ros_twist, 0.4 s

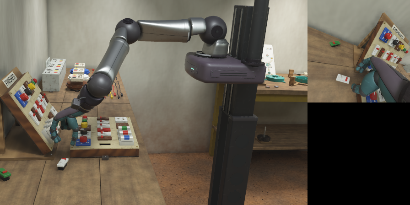R 636 259 92, 2 -2 -100, 89 -45 2, 42, tips 15 18 124, 23 76 125, 7 75 125, -10 41 66, -22 39 60. Base. Camera 549 1355 559, -18 -94 -28, -98 17 6

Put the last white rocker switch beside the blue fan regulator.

twist: {linear: {x: 0.010, y: 0.031, z: -0.075}, angular: {x: 0.01, y: 0.05, z: 0.38}}
gripper: {position: 0.043}
thumb: {thumb_x: 0.000, thumb_y: 0.000, thumb_z: 0.000}
index: {index_x: 0.000, index_y: 0.000, index_z: 0.000}
middle: {middle_x: 0.000, middle_y: 0.000, middle_z: 0.000}
ring: {ring_x: 0.000, ring_y: 0.000, ring_z: 0.000}
little: {little_x: 0.000, little_y: 0.000, little_z: 0.000}
cmd_vel: {linear: {x: 0.000, y: 0.000}, angular: {z: 0.000}}
